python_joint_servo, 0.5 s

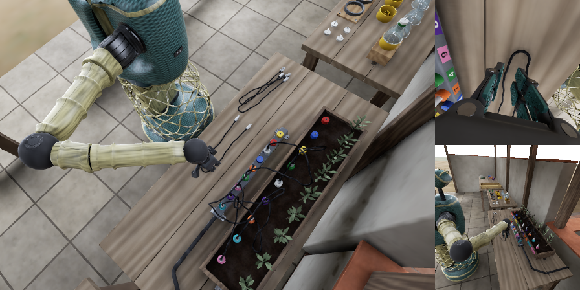R joints 126 68 50 117 107 68 141, 641 -340 54, 4 23 -97, -99 17 0, 26. Torso joints 512. Camera 931 -605 1100, -28 30 -91, 81 59 -5
arm.servo_j([2.191, 1.183, 0.871, 2.039, 1.873, 1.180, 2.456])
arm.gripper.move(0.026)
torso.move(0.512)

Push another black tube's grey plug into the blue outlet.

arm.servo_j([2.202, 1.181, 0.875, 2.039, 1.883, 1.192, 2.458])
